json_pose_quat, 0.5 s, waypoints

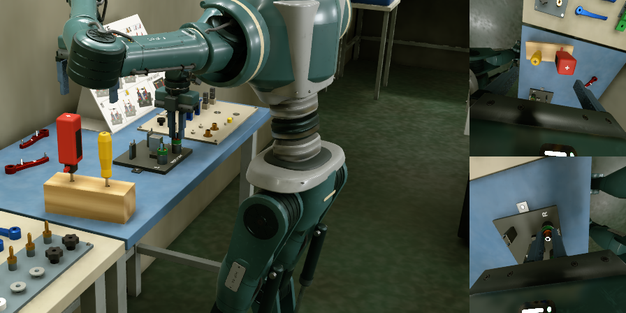R 350 -42 58, 0 0 -100, -98 -18 0, 17. L 311 330 274, 0 0 -100, 98 18 0, 110. Base. Camera -678 1374 734, 47 -79 -39, -85 -53 4
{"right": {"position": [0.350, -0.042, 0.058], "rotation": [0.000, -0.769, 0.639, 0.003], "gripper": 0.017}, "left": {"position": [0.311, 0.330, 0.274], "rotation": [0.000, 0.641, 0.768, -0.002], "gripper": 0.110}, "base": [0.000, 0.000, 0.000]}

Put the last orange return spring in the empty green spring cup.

{"right": {"position": [0.350, -0.042, 0.056], "rotation": [0.001, -0.769, 0.640, 0.002], "gripper": 0.032}}
